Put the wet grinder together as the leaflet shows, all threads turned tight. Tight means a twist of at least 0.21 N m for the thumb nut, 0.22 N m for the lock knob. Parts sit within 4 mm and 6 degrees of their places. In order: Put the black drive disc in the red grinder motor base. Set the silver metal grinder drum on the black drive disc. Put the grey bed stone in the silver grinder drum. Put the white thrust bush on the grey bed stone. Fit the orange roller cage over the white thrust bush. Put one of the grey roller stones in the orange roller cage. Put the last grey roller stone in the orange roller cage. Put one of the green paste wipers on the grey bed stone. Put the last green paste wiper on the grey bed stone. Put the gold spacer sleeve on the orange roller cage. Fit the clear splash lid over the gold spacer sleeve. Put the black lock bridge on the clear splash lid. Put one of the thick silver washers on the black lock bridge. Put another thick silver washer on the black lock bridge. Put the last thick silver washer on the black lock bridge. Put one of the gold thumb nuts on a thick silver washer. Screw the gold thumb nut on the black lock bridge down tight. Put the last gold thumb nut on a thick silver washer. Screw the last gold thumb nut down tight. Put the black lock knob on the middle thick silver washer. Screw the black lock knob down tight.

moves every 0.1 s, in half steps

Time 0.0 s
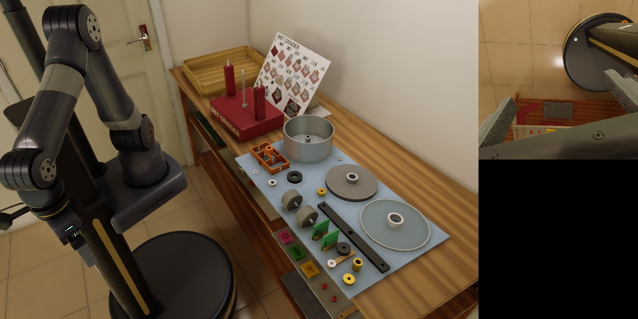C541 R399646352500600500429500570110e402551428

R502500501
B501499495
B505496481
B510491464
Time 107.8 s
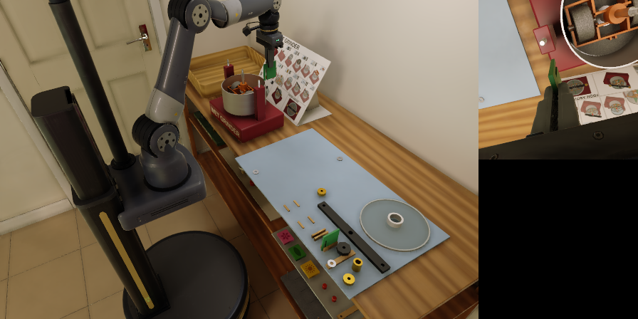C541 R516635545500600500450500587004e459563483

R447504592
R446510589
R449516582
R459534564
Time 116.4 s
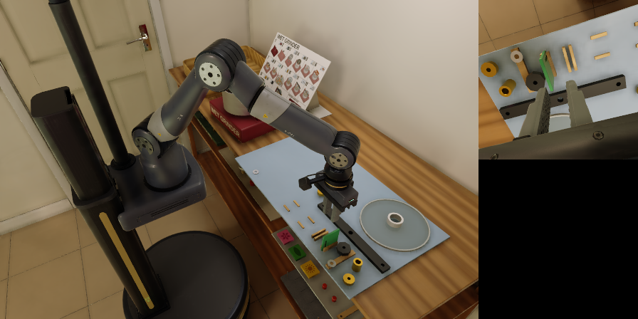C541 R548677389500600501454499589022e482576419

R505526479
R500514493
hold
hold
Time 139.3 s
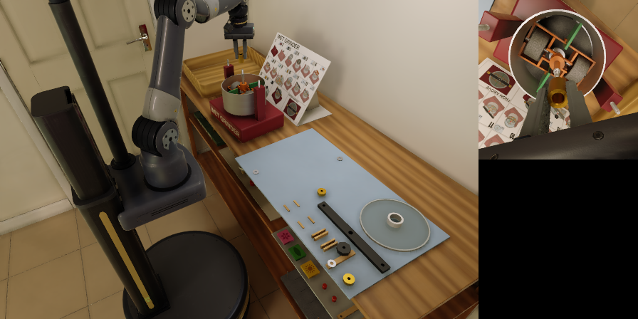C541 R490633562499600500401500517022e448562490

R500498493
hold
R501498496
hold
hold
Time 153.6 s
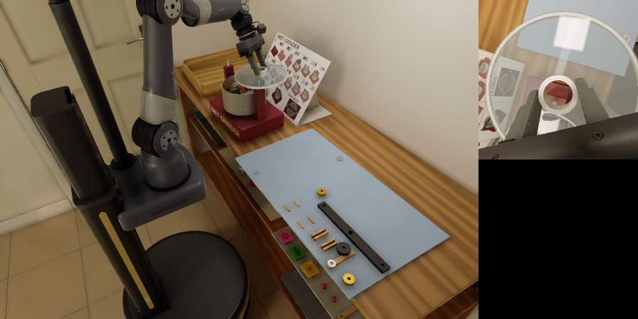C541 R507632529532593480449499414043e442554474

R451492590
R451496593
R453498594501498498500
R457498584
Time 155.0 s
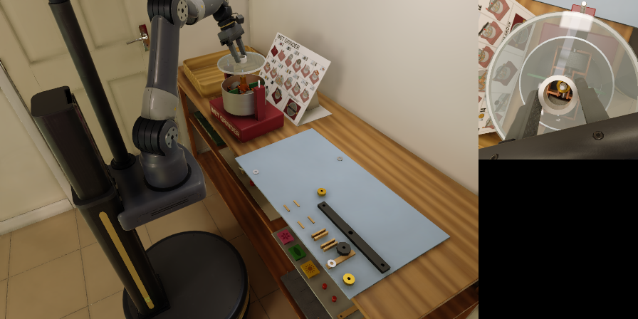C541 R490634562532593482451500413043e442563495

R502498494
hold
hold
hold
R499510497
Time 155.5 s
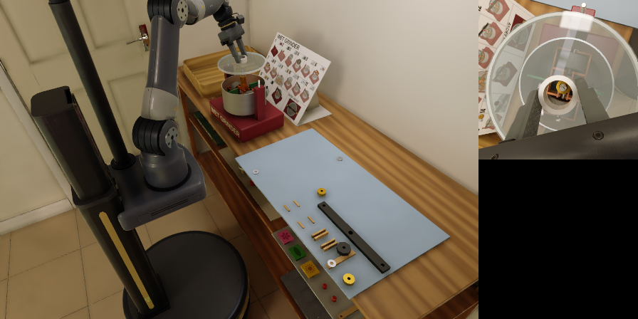C541 R491635561532593482451500413043e442563494

R499522497
R501538498
R501552498
R499560497
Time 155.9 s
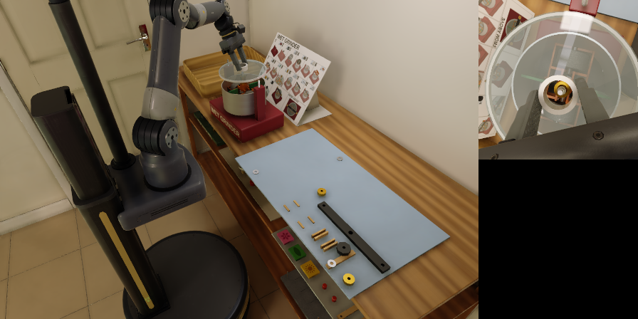C541 R491645561532593482451500413043e442564496

R499558497
R499552497500500500500
R499542497
R499526497
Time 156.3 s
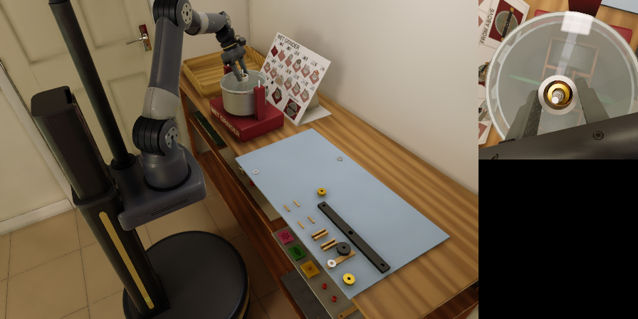C541 R491655561532593481451499413043e444567499

R499518497
R499514497
R499510497
R499504497
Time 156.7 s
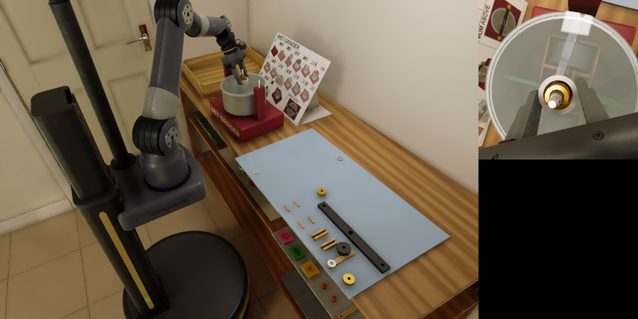C541 R491658561532593481451500413043e444568500

hold
hold
R499500497500500500512
hold
hold
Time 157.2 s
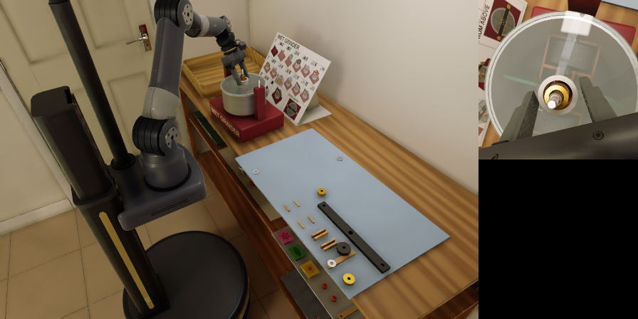C541 R491659561532593481451499413055e444568500

hold
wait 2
R499484497
R499466497
R502442489
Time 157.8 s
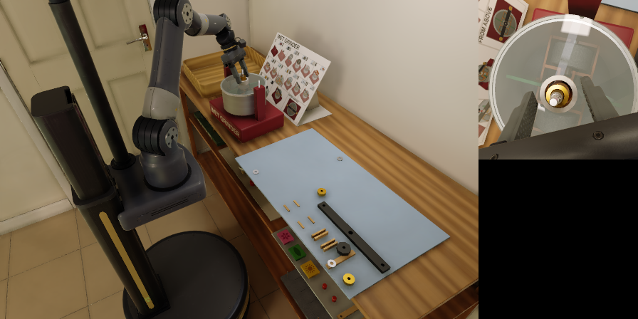C541 R491655561532593481451500413055e444567499

R510430475500502500500
R524440444502506504500
R536460415504510505500
R543472401504510505500
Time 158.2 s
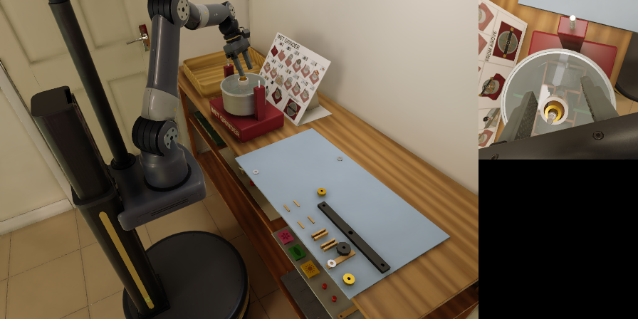C541 R496643550530594482448500415055e443560489

R543476401502510504497
R544482399504510505497
R543488398503510507500
R543496398503510507500
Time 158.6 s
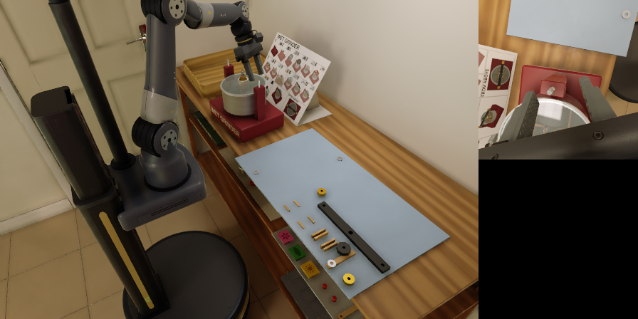C541 R505640528524595482441500419052e444555475

R543504401504510505500
R543510398502510504500
R543516401502510504500
R543524401505510503500
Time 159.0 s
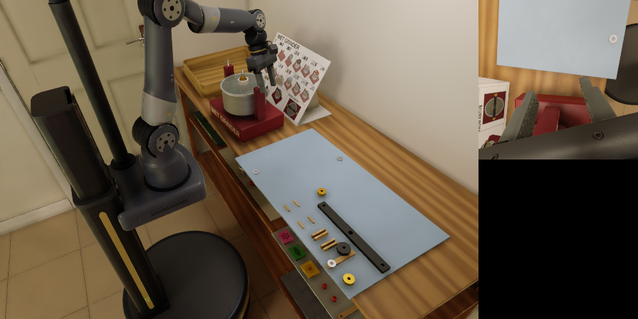C541 R515642507519597483435499424052e445552466

R542530403505510503497
R541534404504508505500
R541540404502508504500
R541540404502510504500
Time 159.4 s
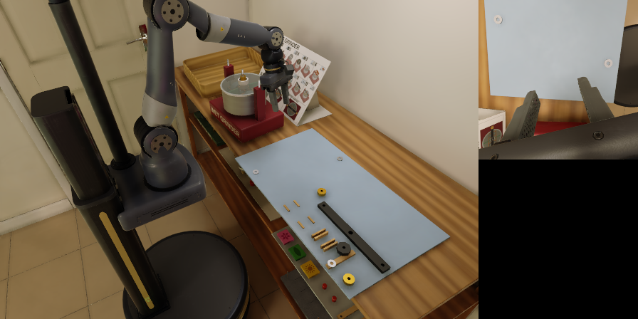C541 R524650486515598486430500428049e449553461

R540540406504510505500
R541538407505510503500
R541538407503510502500
R540538409503508502500
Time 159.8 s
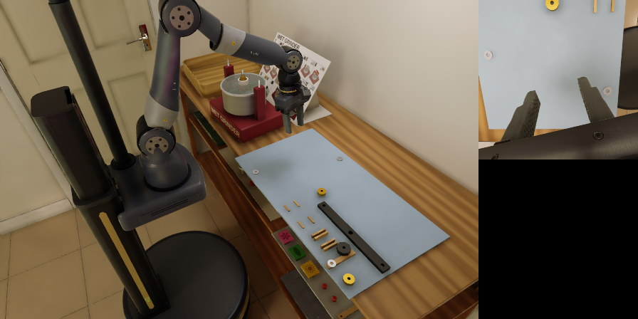C541 R534658466510599488425500434049e458555456

R540540409503508502497
R540540409505510503497
R541538407505510503500
R540538409503508502500
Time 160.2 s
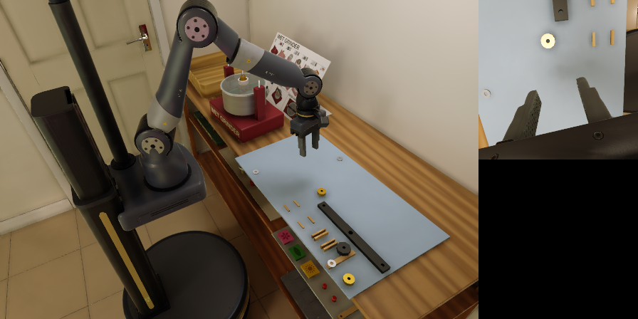C541 R543667446507599491421500439046e469561449

R540538406503508502500
R540540406505510503500
R540540409505510503500
R540538409503510502500
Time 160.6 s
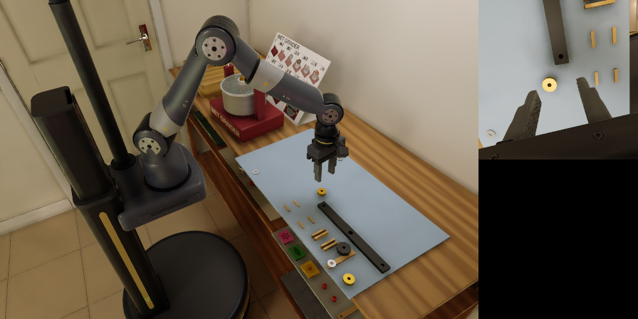C541 R552676426503600495417500445046e481569439

R540538409503510502497
R540540406505510503500
R540538409506508502500
R536534418504508501500
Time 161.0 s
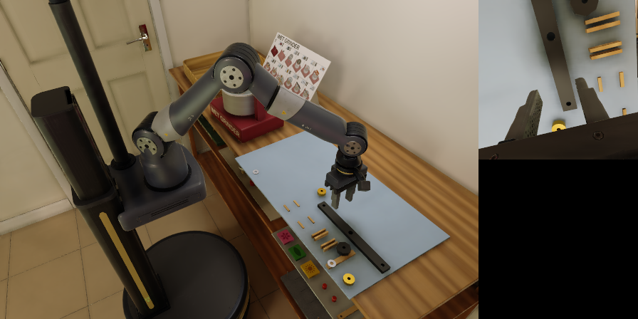C541 R562685406501600499413500451043e492583427

R531532429502508501500
R520532456
R509528480500502500500
R502514494
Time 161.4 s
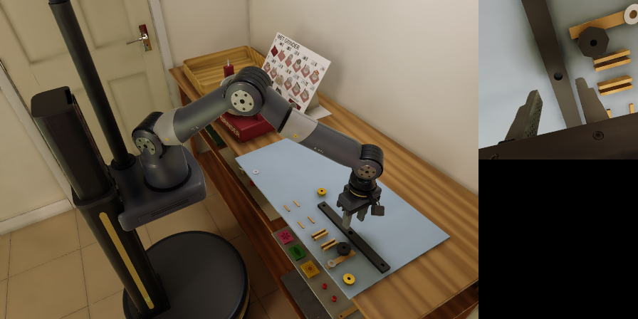C541 R567692395499600500411500454043e497593420

hold
hold
R499498502
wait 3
R496498502
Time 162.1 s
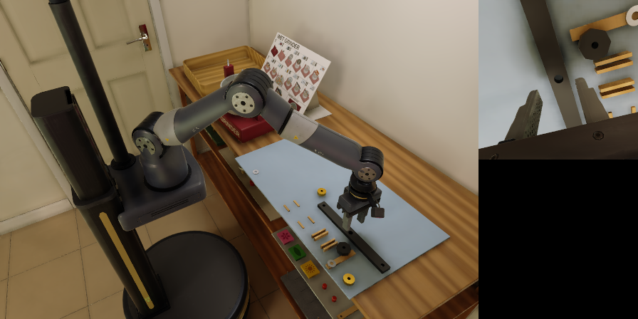C541 R567693395500600500411500454043e497594420

hold
hold
hold
R499508502
R499520502
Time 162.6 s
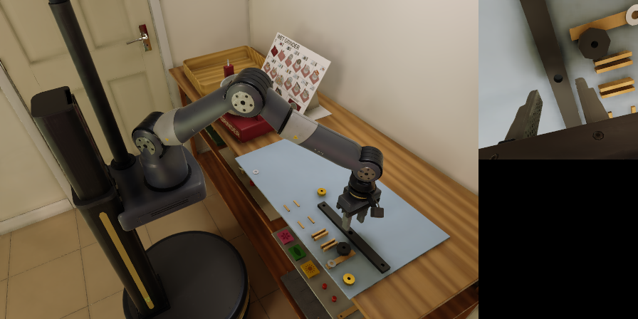C541 R567693395500600500411500454043e497594420

R497532501
R497540501
R497538501
R499528502
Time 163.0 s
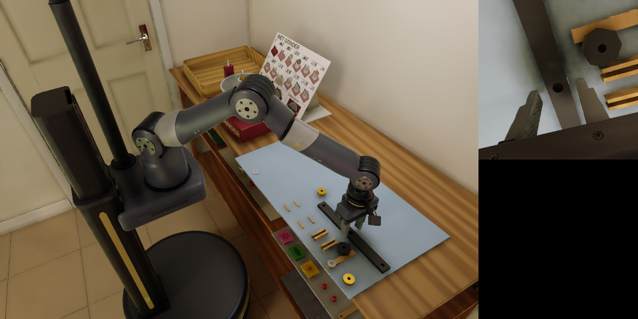C541 R566701396499600500411500454043e499598420

R500520500
R500516500
hold
R497500501
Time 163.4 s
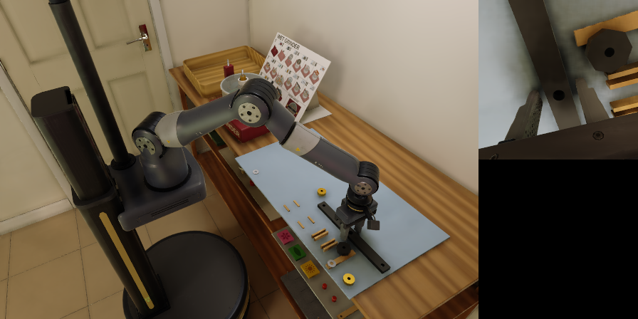C541 R567705395500600500411500454043e500600419

R497498501500500500460
R497498501500500500460
R497498501500500500460
hold
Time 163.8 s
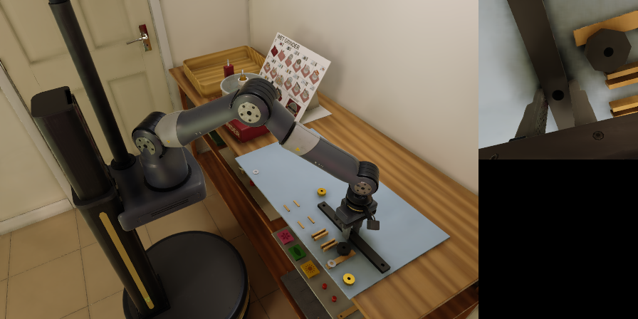C541 R566705395499600500411500454028e500600419

hold
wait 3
R500484500
R497468505
R486454524
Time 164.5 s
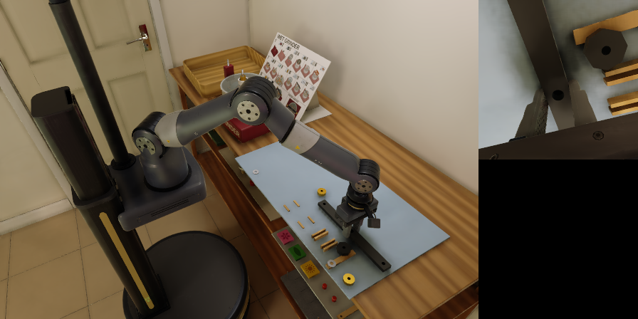C541 R566702396499600500411500454028e499598420

R475448548
R464448567
R456450582500498500500
R454452589
